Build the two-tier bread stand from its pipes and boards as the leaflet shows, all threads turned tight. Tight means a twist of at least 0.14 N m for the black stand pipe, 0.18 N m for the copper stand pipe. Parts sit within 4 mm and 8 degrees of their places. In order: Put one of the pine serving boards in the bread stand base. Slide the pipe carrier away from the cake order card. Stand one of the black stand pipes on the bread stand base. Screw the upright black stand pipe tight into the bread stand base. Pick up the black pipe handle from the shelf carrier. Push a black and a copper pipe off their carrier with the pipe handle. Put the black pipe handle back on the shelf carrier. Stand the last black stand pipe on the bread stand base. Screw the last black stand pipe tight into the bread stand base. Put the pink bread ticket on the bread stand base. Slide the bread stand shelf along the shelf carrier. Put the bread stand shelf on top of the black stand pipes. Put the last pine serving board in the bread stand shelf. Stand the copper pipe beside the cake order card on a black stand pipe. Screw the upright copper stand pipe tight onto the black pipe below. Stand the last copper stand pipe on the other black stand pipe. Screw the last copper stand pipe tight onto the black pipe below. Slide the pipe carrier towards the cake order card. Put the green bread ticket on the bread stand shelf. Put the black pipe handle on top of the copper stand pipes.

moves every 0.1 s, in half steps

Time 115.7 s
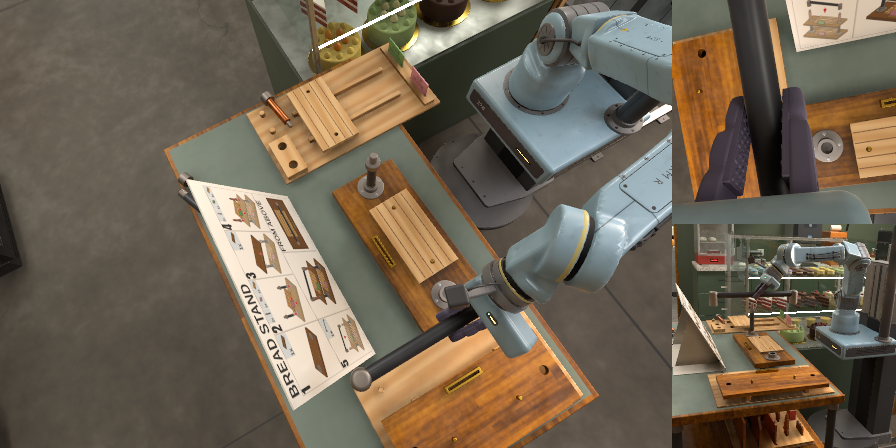C571 R531641261442573466451501587020e623608331

R474400525
R471408528
R466414533
R462424537
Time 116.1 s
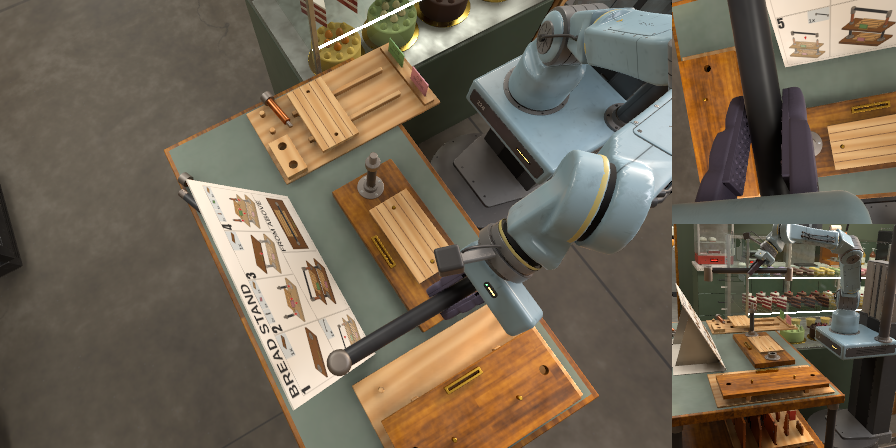C571 R524621267441573466451501587020e615602337

R457438541
R452446548
R446456555500500500500
R442464561
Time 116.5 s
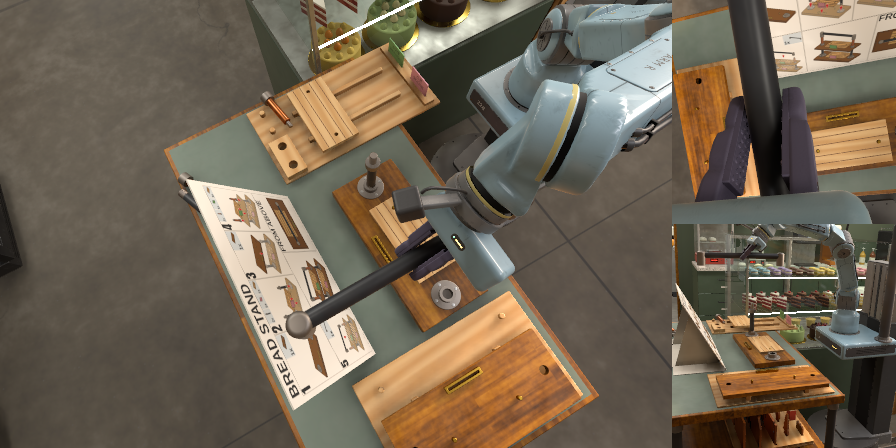C571 R513611278441573466450501587020e606597342

R436474568
R434484572
R429490576
R425494578
